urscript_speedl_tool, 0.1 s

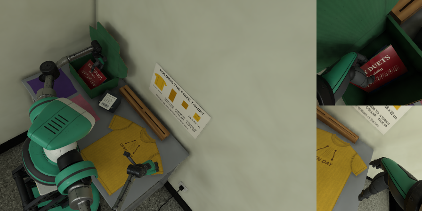R 197 1370 466, 0 100 0, 81 0 59, 96, tips 15 -12 123, 21 106 124, 4 106 125, -13 107 122, -28 104 102. L -179 1449 1194, -44 81 -38, -63 -58 -52, 26, tips 15 -26 124, 21 -68 125, 4 -68 125, -13 -68 122, -27 -72 109. Base. Camera 1534, 16 82 54, 98 -19 0

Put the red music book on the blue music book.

speedl(in_tool([0.000, 0.000, 0.000, 0.00, 0.00, 0.00]), a=5) # right
rq_move(0) # right
set_thumb([0.000, 0.000, 0.000]) # right
set_index([0.000, 0.000, 0.000]) # right
set_middle([0.000, 0.000, 0.000]) # right
set_ring([0.000, 0.000, 0.000]) # right
set_little([0.000, 0.000, 0.000]) # right
speedl(in_tool([-0.003, -0.019, 0.009, 0.15, 0.08, -0.03]), a=5) # left
rq_move(163) # left
set_thumb([0.000, 0.046, 0.000]) # left
set_index([0.008, -0.046, 0.000]) # left
set_middle([0.000, -0.049, 0.001]) # left
set_ring([-0.003, -0.056, 0.000]) # left
set_little([0.001, -0.050, 0.001]) # left
set_base([0.000, 0.000, 0.00])
